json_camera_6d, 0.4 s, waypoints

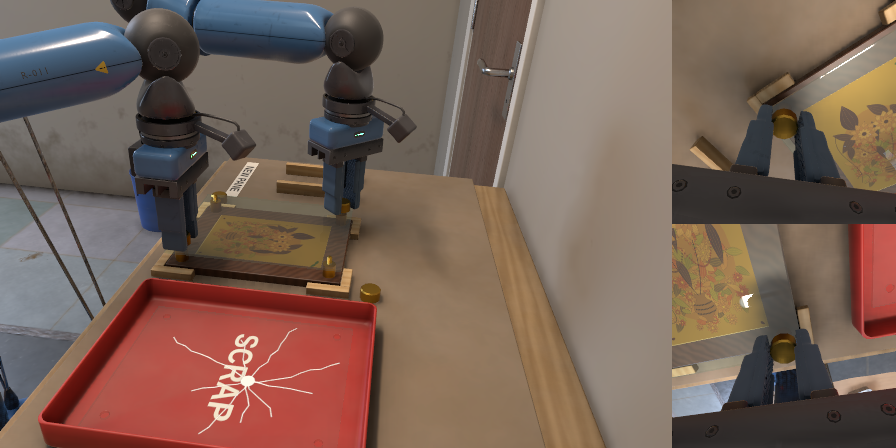R -193 12 662, -5 88 47, -15 46 -87, 24. L 9 -33 768, -6 88 48, -78 26 -57, 24. Base. Camera 401, 5 -88 -47
{"right": {"position": [-0.193, 0.012, 0.662], "rotation": [0.988, 0.117, -0.104, -0.146, 0.463, -0.874], "gripper": 0.024}, "left": {"position": [0.009, -0.033, 0.768], "rotation": [0.628, 0.401, -0.667, -0.776, 0.261, -0.574], "gripper": 0.024}, "base": [0.000, 0.000, 0.000]}

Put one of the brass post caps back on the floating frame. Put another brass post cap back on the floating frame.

{"right": {"position": [-0.193, 0.012, 0.662], "rotation": [0.881, 0.265, -0.391, -0.469, 0.397, -0.789], "gripper": 0.015}, "left": {"position": [0.009, -0.033, 0.769], "rotation": [0.331, 0.466, -0.821, -0.942, 0.113, -0.316], "gripper": 0.015}, "base": [0.000, 0.000, 0.000]}
